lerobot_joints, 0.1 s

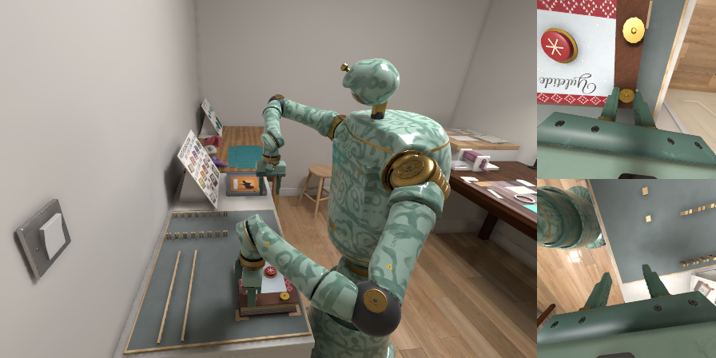R joints 113 46 -112 132 116 -89 20, 358 -173 971, 1 0 -100, 100 1 1, 54. L joints 54 45 -57 106 103 -120 -96, 453 239 866, 0 0 -100, 12 99 0, 25. Torso joints 325. Base. Camera 504 763 1462, -13 -90 -42, -99 12 5
{"right_j1.pos": 112.6, "right_j2.pos": 45.7, "right_j3.pos": -112.3, "right_j4.pos": 131.8, "right_j5.pos": 116.1, "right_j6.pos": -88.8, "right_j7.pos": 19.9, "right_grip.pos": 49, "left_j1.pos": 54.4, "left_j2.pos": 45.1, "left_j3.pos": -57.4, "left_j4.pos": 106.3, "left_j5.pos": 102.6, "left_j6.pos": -119.7, "left_j7.pos": -95.6, "left_grip.pos": 22, "t1.pos": 324.9, "forward.pos": 0.0, "left.pos": 0.0, "turn_left.pos": 0.0}

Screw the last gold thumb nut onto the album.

{"right_j1.pos": 112.6, "right_j2.pos": 45.6, "right_j3.pos": -112.3, "right_j4.pos": 131.8, "right_j5.pos": 116.2, "right_j6.pos": -88.8, "right_j7.pos": 19.9, "right_grip.pos": 49, "left_j1.pos": 54.2, "left_j2.pos": 45.2, "left_j3.pos": -57.3, "left_j4.pos": 106.4, "left_j5.pos": 102.6, "left_j6.pos": -119.8, "left_j7.pos": -98.1, "left_grip.pos": 0, "t1.pos": 324.9, "forward.pos": 0.0, "left.pos": 0.0, "turn_left.pos": 0.0}
